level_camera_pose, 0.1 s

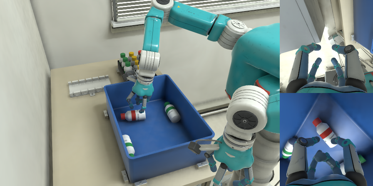R -7 610 715, -17 98 -4, 96 17 23, 1, tips 0 -31 123, 25 0 123, 0 -17 79, -25 0 123. L 202 493 319, 2 100 0, -72 1 69, 43, tips 0 28 123, 28 0 123, 0 -28 123, -28 0 123. Base. Camera 693, -1 60 80, 100 1 0
R498652429483598496596517523001t500500500i500500500m500500500r500500500 L551623330502600500428501569043t500500500i500500500m500500500r500500500 B500500500

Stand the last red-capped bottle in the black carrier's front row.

R496653429482598495596518521001 L551623330502600500428501569042
